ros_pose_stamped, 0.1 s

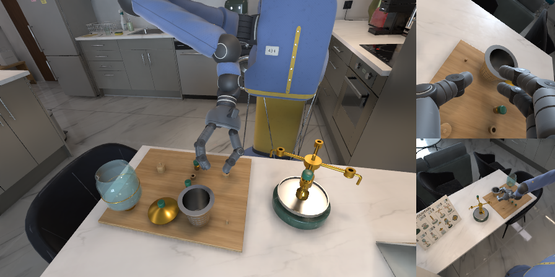R 857 -78 925, 75 9 -65, 42 -83 37, 40, tips 0 -32 177, 15 30 178, -15 30 178. Base. Camera 1258 102 1343, -72 -36 -59, -40 92 -7
pose: {position: {x: 0.8567, y: -0.0776, z: 0.9249}, orientation: {x: 0.863, y: 0.283, z: 0.410, w: 0.082}}
gripper: {position: 0.0402}
thumb: {thumb_x: 0.0000, thumb_y: -0.0322, thumb_z: 0.1766}
index: {index_x: 0.0152, index_y: 0.0304, index_z: 0.1781}
middle: {middle_x: -0.0152, middle_y: 0.0305, middle_z: 0.1782}
base: {forward: 0.0000, left: 0.0000, turn_left: 0.000}

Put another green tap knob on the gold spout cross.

pose: {position: {x: 0.8472, y: -0.1259, z: 0.8975}, orientation: {x: 0.878, y: 0.233, z: 0.409, w: 0.080}}
thumb: {thumb_x: 0.0000, thumb_y: -0.0323, thumb_z: 0.1764}
index: {index_x: 0.0152, index_y: 0.0301, index_z: 0.1780}
middle: {middle_x: -0.0152, middle_y: 0.0305, middle_z: 0.1781}
